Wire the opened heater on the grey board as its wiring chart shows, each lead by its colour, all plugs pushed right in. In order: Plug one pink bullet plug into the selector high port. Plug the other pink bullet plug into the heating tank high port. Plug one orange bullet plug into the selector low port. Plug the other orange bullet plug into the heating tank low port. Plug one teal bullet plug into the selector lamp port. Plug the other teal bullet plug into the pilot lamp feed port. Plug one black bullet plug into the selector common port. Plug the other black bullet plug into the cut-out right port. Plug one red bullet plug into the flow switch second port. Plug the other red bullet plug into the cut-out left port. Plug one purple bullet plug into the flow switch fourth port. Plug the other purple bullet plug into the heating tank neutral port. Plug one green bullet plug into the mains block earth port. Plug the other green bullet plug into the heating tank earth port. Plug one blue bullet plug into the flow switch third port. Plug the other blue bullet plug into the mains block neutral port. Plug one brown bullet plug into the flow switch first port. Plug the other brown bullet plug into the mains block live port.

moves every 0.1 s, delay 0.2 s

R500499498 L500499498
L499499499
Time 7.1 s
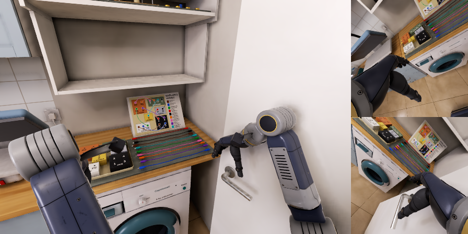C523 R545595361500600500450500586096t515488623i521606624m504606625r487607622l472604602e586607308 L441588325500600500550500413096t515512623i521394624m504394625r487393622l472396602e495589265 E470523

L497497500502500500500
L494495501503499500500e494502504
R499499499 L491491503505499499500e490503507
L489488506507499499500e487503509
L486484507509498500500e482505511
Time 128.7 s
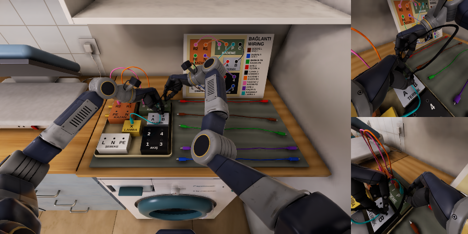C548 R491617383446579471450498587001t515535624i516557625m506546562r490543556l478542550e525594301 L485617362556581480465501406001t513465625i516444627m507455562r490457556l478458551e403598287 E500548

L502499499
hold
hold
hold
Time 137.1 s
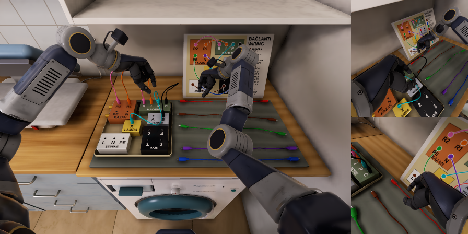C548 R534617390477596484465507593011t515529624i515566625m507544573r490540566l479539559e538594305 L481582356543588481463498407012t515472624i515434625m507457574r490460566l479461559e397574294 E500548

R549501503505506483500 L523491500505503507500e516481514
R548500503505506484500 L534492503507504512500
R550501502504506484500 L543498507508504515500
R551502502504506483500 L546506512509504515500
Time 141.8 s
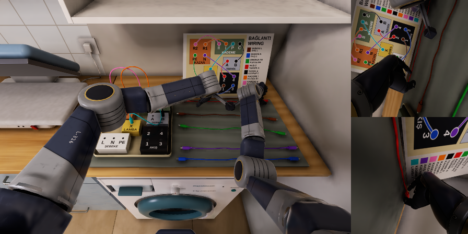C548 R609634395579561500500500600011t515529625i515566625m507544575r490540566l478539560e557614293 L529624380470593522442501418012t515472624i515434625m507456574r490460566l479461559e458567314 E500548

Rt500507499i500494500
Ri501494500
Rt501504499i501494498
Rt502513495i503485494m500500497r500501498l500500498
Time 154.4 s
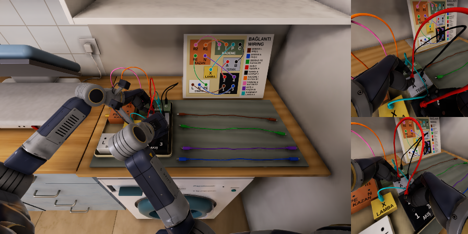C548 R476618342468583545577496564000t516537624i516558625m507545563r490544556l478542550e513623252 L475617362560580490482501402001t515464624i516442625m506455563r490457556l478458551e396599280 E500548

R501503499500500499500 L501500499
R501504499t500509497i501490497 L501502499
R501503499 L501504499t501494498i501507498
R501503499l500500501 L501505499
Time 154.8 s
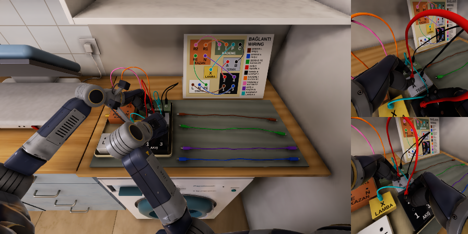C548 R476619342471585543577494564000t516537625i516559626m507545563r490544556l478542550e512622253 L475617362560580490482501402001t515464624i516441625m506455563r490457556l478458551e396599279 E500548

R501504499 L501505499
R501504499t500511497i502489497 L501504499m500500501
R501504500t500512496i502487496 L501505499
Rt500514495i502486495 Lt500492497i501509497
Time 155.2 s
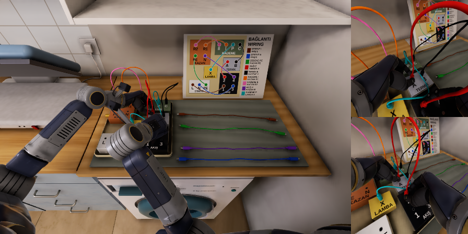C548 R476620342471585543577494564000t516537624i516558626m507545563r490544556l478542551e512623253 L475619363560579490482502402001t516464624i516441626m506455563r490457556l478458551e397600279 E500548

Rt501516495i503484494 Lt500490497i502511496
Rt501517494i503482493 Lt500489496i502513495
Rt501518494i503482493 Lt500487496i503514495m500500499
Rt501518493 Lt500485495i503515494
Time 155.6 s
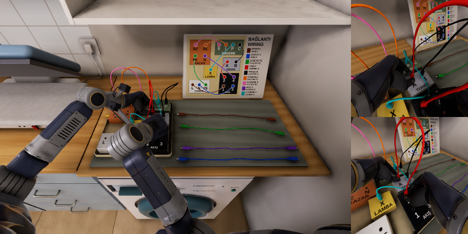C548 R476620342470585544577494564000t516537624i516558626m507545563r490544556l478542551e512623253 L475620363560579491482502402000t516464623i516441625m506455563r490457556l478458551e397601279 E500548

R501500500500500500500
Lt500486495
hold
R501500499
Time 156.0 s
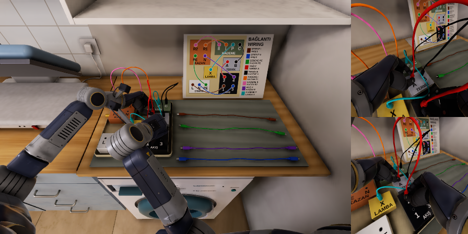C548 R476620342471585544577494564000t516537624i516558626m507545563r490544556l478542551e512623253 L475620363560579490482502402000t517463623i517442625m506455562r490457556l478458551e397601279 E500548

hold
hold
R501500500
hold
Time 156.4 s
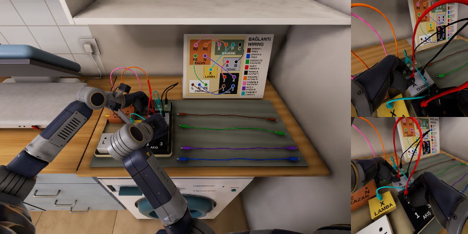C548 R476620342471585544577494564000t516538624i516558626m507545563r490544556l478542551e512623253 L475620363560579490482502402000t517463623i517442625m506455562r490457556l478458551e397601279 E500548

hold
R501501499t501517494i503483493
R501502499t500509496i502490496m500499503r500499502l500499501
Rt499498499i500501499m499499504r500498505l501498505
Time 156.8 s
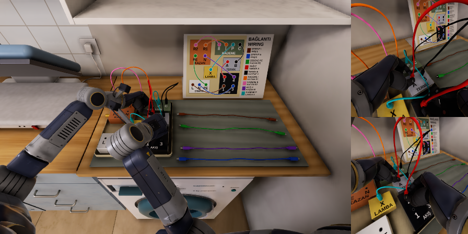C548 R476620342471585544577494564000t516537624i516558626m507545563r490544556l478542551e512623253 L475620363560579490482502402000t517463623i517442625m506455562r490457556l478458551e397601279 E500548

R501500499t499491500i499507500m499499510r500498506
Rt499491500i499508500r500499504
R501499499t499492500i499508500
Rt500497500i500503500r500500502l500500502
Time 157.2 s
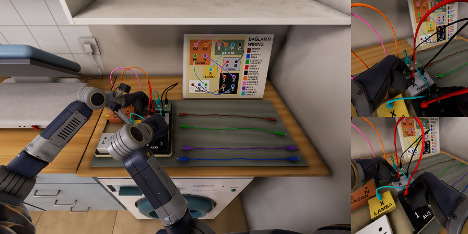C548 R476620342471585543577494564005t515533624i516561625m506543570r490541561l478540556e512623253 L475620363560579490482502402000t517463623i517442625m506455562r490457556l478458551e397601279 E500548

Rm500500502
Ri500499500m500500501r500500502
Rr500500502l500500501
hold
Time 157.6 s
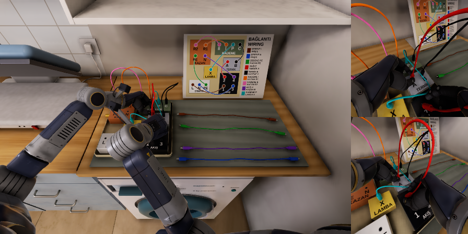C548 R476620342471585543577494564012t515528624i515566625m506544574r490541564l478540558e512623253 L475620363560579490482502402000t517463623i517442625m506455562r490457556l478458551e397601279 E500548

Rr500499501
Rr500499501l501499501
hold
hold
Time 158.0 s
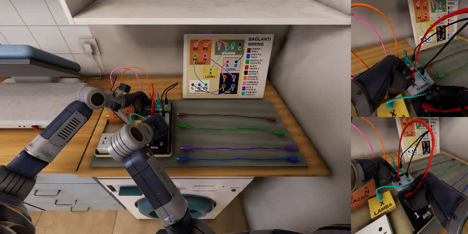C548 R476620342471585544577494564012t515528624i515566625m506544574r490541565l478540558e512623253 L475620363560579490482502402000t517463623i517442625m506455562r490457556l478458551e397601279 E500548

R501495498 Lt501477490i503523489m500500501
R502489497 L501500499t502474488i504527487
R503485496 L501502498t502473487
R504482496 L501506498i505527487
